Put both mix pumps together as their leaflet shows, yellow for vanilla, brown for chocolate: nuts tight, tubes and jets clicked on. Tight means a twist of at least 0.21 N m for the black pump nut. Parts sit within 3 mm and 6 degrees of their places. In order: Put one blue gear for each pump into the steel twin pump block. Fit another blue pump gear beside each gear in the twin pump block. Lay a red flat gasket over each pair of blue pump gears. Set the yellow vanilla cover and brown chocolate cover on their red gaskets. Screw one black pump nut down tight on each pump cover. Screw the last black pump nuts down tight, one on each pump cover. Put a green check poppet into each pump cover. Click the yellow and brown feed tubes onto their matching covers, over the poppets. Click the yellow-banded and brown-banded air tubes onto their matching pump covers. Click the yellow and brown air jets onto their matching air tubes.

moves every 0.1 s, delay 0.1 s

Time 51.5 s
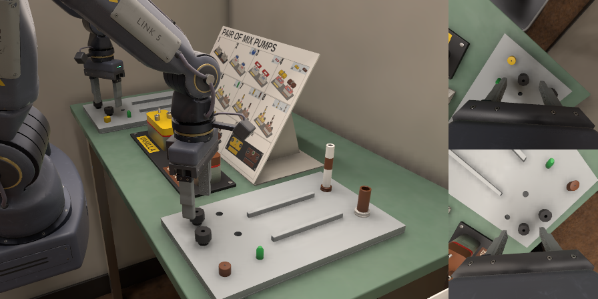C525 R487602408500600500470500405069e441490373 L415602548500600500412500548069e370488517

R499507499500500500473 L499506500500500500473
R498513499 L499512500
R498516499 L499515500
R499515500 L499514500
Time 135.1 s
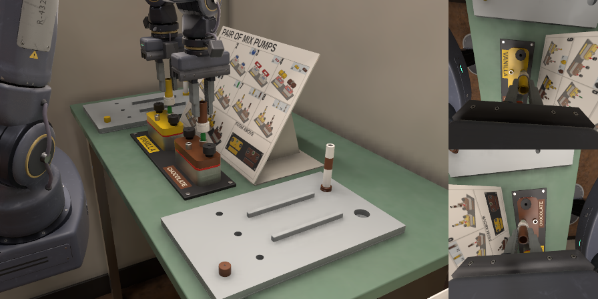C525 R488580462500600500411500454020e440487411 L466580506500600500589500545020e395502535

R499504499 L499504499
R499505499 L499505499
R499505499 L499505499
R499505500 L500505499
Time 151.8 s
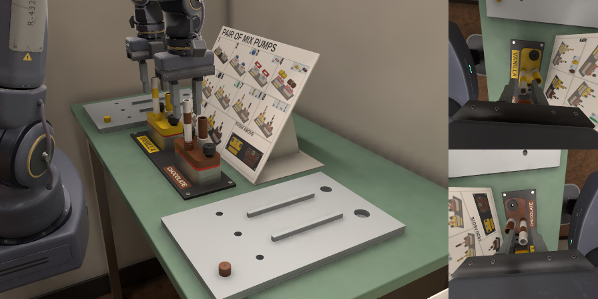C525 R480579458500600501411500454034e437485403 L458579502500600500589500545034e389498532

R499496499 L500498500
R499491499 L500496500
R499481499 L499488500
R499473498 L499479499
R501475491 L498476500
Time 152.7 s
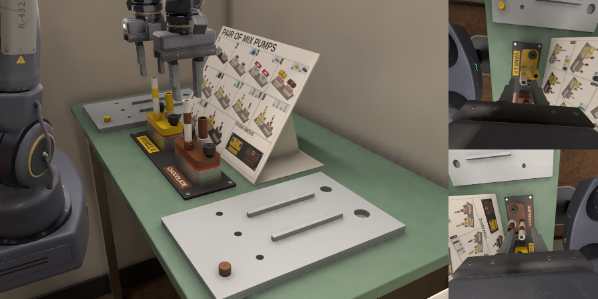C525 R482568451500600501411500454034e435485393 L456568503500600500589500545034e384496530

R511519453 L476512517
R511520452 L473519520
R510520452 L472523521
R510520453 L472524520
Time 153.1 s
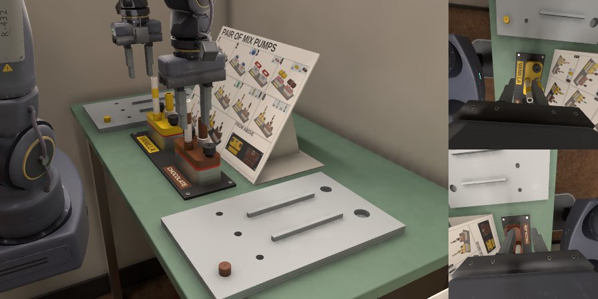C525 R486576432499600501411500454034e434486382 L447573511500600500589500546034e373493527

R511520451 L472525520
R510519453 L472524520
R511520452 L471525521
R511520452 L472525521
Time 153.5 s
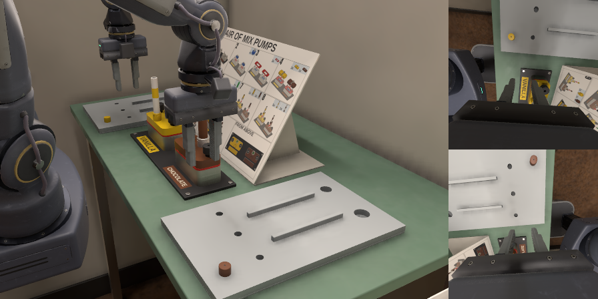C525 R491585411499600501411500454034e433487376 L436583520500600500589500545034e365491523

R511520452 L472525520
R510520452 L472524520
R510520452 L472524520
R510520455e519502515 L477523516
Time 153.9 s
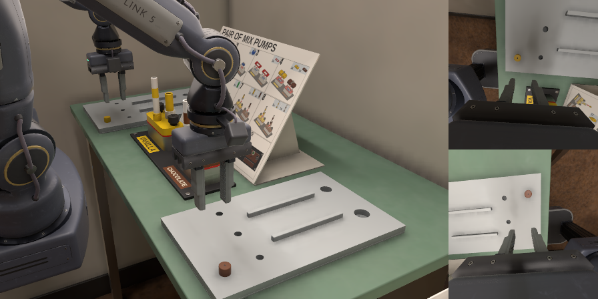C525 R495594391499600501411500454034e435487377 L425594529500600500589500545034e361490520

R509520462 L483520512
R506517476 L490515507
R502514487 L495511503
R500508495 L497506501
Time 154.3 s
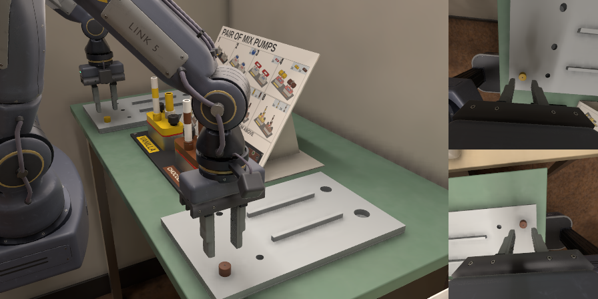C525 R498602376499600501411500454034e444488383 L417603534500600500589500545034e361491522

R499503499
hold
hold
R500505501 L500505500500499500500
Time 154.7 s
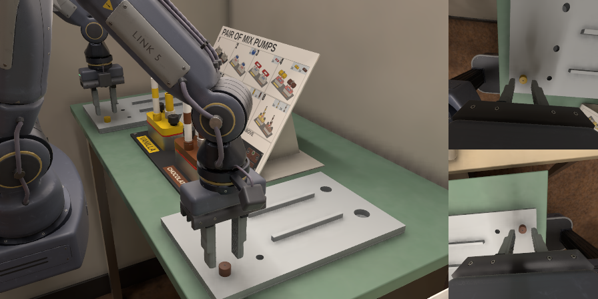C525 R499604374500600501411500454034e446489383 L417605535500600500589500545034e362491524

R500510501 L499511500
R500513501499500500500 L499513500
R499512500 L499512499
R498507500 L499507499
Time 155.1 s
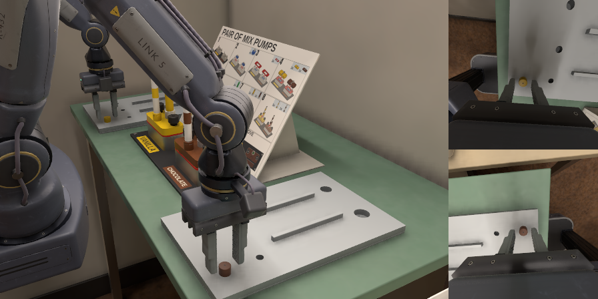C525 R499608375500600500411500454034e449490385 L417608535500600500589500546034e364493527

R499502500
hold
hold
R499499499500500500466 L499500500500500500466
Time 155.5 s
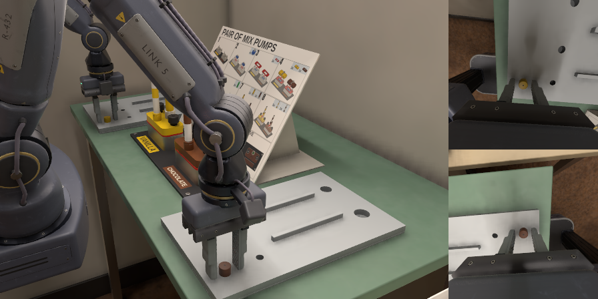C525 R499610375500600500411500454034e451491386 L417610535500600500589500546034e364494529

hold
hold
hold
R499500500
hold
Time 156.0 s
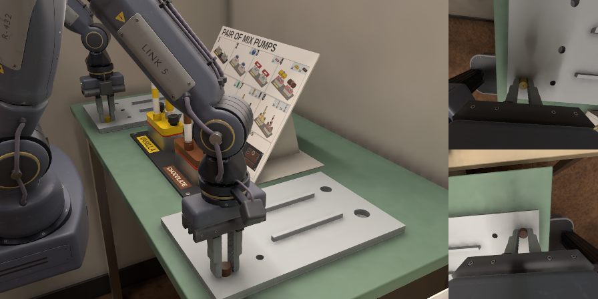C525 R499610375500600500411499454018e451491386 L417610535500600500589500546018e364494529

R499499500 L500499500
R499493500 L500495500
R499485500 L499490499
R499474503 L499482499
R497466509 L501475498
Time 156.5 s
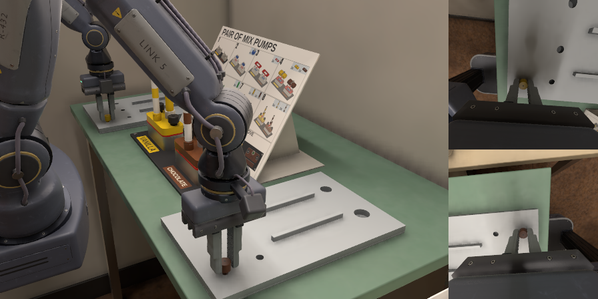C525 R499607375500600500411499454017e448490385 L417609535500600500589500546018e364493527

R494463523 L507468495
R491465536 L513465490
R489469546500500500500 L519466484
R487474550 L524469481
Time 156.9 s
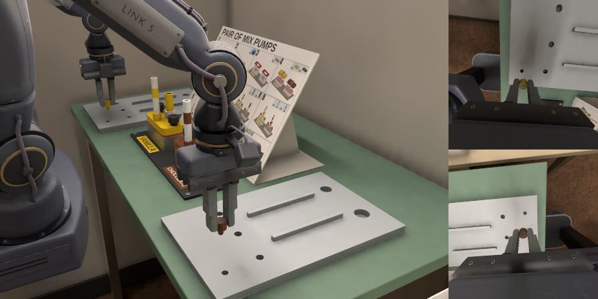C525 R497593384500600500411500454017e435487377 L420596533500600500589500546018e360489518

R486477551 L527472479
R486478552 L529473478
R487478551 L528475478
R487477552 L529474477500500499500e514506517
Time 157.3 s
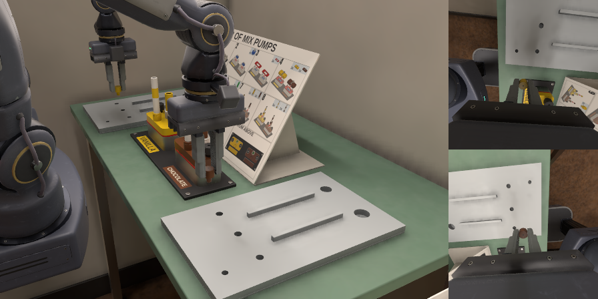C525 R492583405500600499411500454017e431487374 L431584524500600500589500546018e361489519

R487478550 L528475477e517507518
R487478552501500500500 L529475478
R487478552 L529475477
R487478551 L528476478
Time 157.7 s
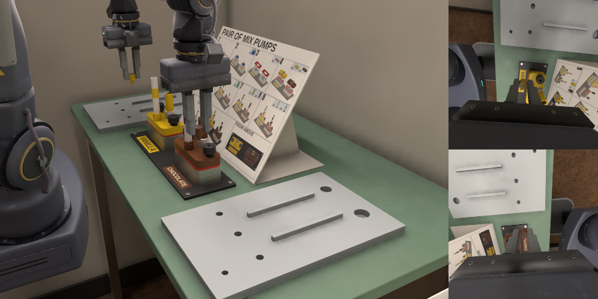C525 R487573427500600500411500454017e433486379 L443573514500600500589500546018e369492526

R486478551e502497530 L526478479
R486479549e500497532 L523482481
R489487540 L517491486
R492495531 L512499489
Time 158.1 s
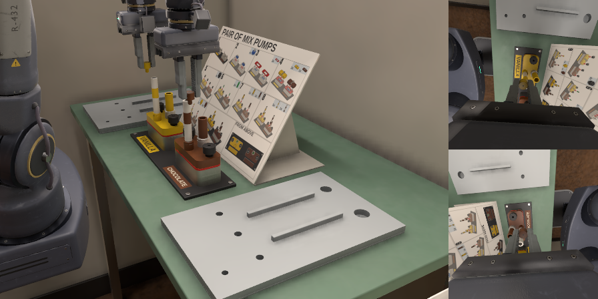C525 R482564449500600500411500454017e434485391 L454564505500600500589500546018e381495530

R495504518 L507506494
R497509508 L502508497
R499507501 L499505499
hold
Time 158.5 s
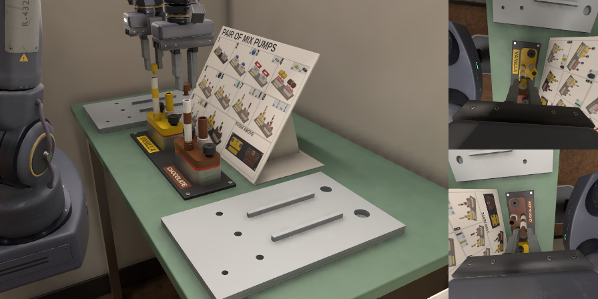C525 R480565458500600500411500454017e435484398 L458566502500600500589500546018e385496530

hold
hold
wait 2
R499501499 L499501499500501500500
R499502499 L499502499
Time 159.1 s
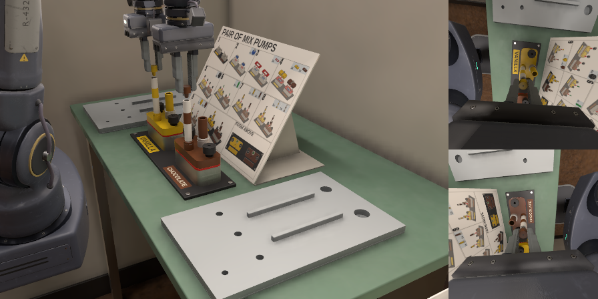C525 R481566458500600500411500454017e435485398 L458566502500600500589500546018e385496531

R499503499 L499503500
R499504499 L499503500
R499504500 L499503499
R499503500 L500503499
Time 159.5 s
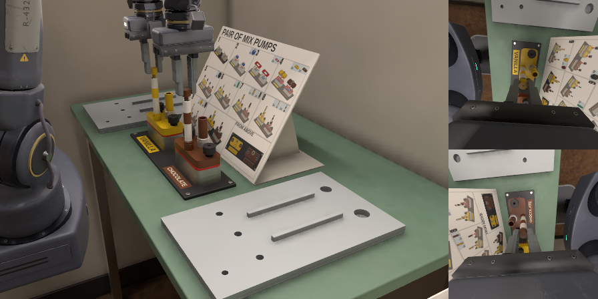C525 R480567458500600500411500454017e435485399 L458568502500600500589500545018e386497531

R499502499 L500503499
R499502499 L499503499
R499503499 L499503500
R499505499 L499504500
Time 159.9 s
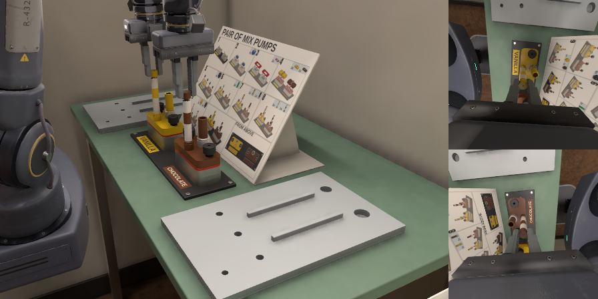C525 R480569458500600500411500454017e436485399 L458569502500600500589500545018e386497531

R499504500 L499504499
R499503500 L499503499
hold
hold
R500500500 L500500500
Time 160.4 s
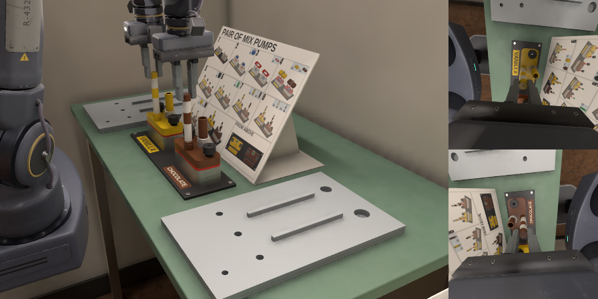C525 R480570458500600500411500454017e436485400 L458570502500600500589500545018e386497531

hold
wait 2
R499499499500500500500 L499499499500500500500
hold
hold
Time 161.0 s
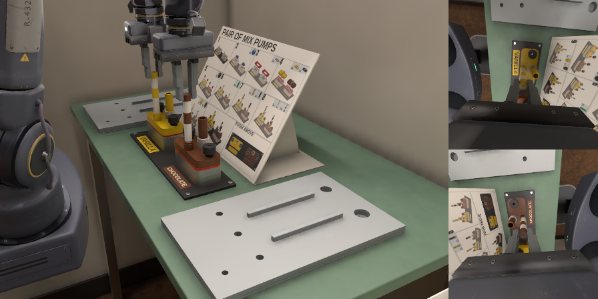C525 R480570458499600500411499454017e436485400 L458570502500600500589500545018e387497531

hold
R499499500500500500524 L499499500500500500524
hold
hold
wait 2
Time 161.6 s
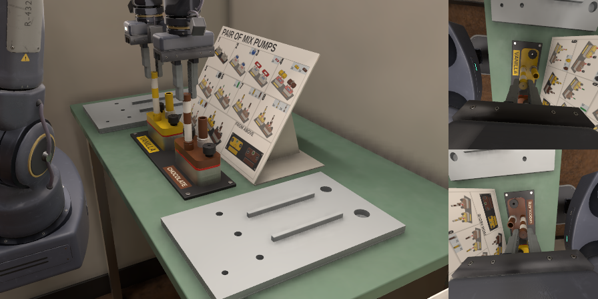C525 R480570458499600500411499454019e436485400 L458570502500600500589500545021e386497531

R499500499
hold
R499497499 L500497499
R499493499 L500494499
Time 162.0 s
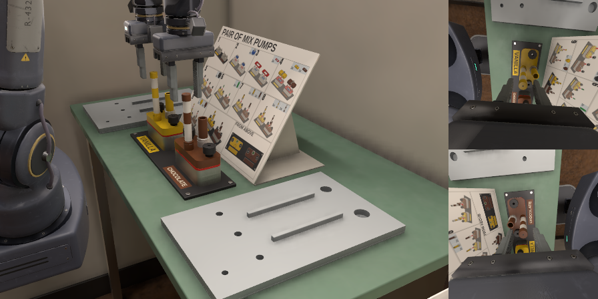C525 R480570458499600500411499454041e436485400 L458570503500600500589500545042e386497531

R500484498501500499500 L498485501500500499500
R501474494 L496473504
R504468486 L491467511
R509466477 L486465519
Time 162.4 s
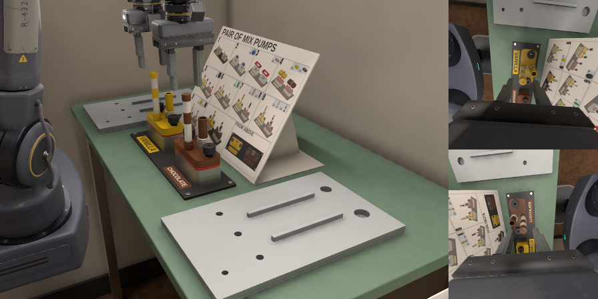C525 R481562457500600500411500454041e435484397 L457562504501600500589500545042e384496530

R510472474 L483472521
R509481476 L485480519
R506493483 L489492514
R504501490 L494500509
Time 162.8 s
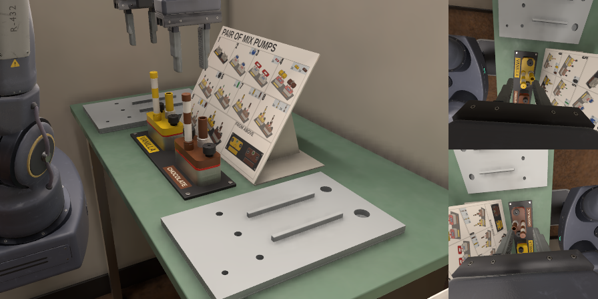C525 R485551447500600501411501454041e434485388 L451551512501600499589499545042e374493527

L497504504
R500501499
hold
R499500499
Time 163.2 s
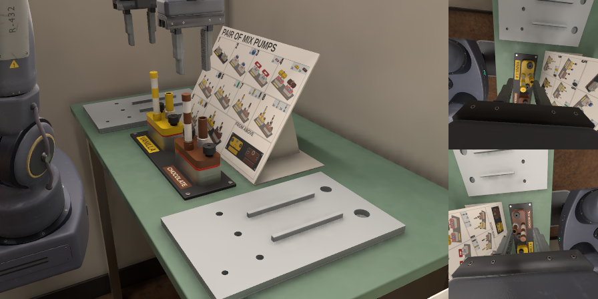C525 R486552445500600500411500454041e434485387 L450552514500600499589500545042e373492526

L499499499
hold
hold
hold
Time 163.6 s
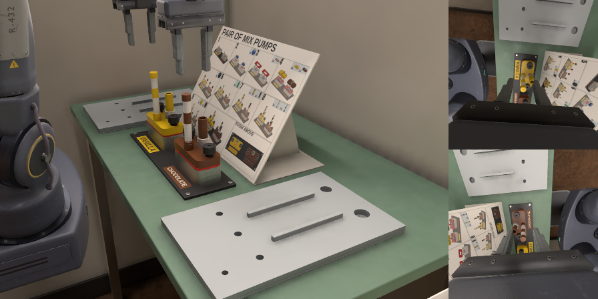C525 R486552445500600500411500454041e434485387 L450552514500600500589500545042e373492526

hold
hold
hold
hold
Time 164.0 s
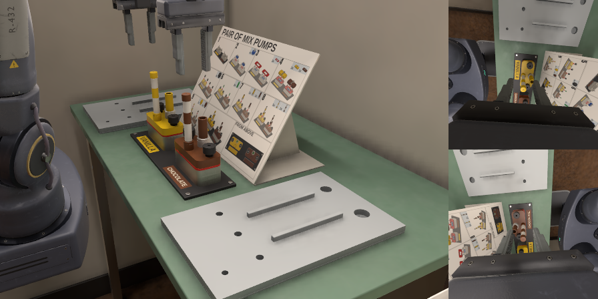C525 R486552445500600500411500454041e434485387 L450552514500600500589500545042e373492526

done
